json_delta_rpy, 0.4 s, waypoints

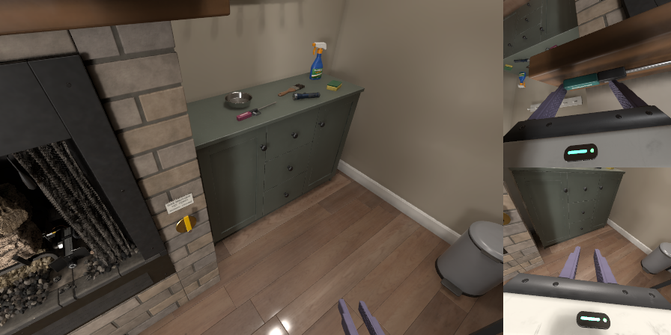R 368 -200 791, 86 0 -50, 0 -100 0, 34. L 643 214 1380, 71 35 -61, -43 90 1, 105. Base. Head 6 40. Camera 154 8 1367, 76 7 -64, 10 -100 0

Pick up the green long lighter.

{"right": {"position": {"x": 0.2, "y": 0.1, "z": -0.1}}, "left": {"position": {"x": 0.6, "y": 0.5, "z": 6.6}, "rotation": {"roll": -0.5, "pitch": 0.0, "yaw": 0.0}, "grip": 0.80}}
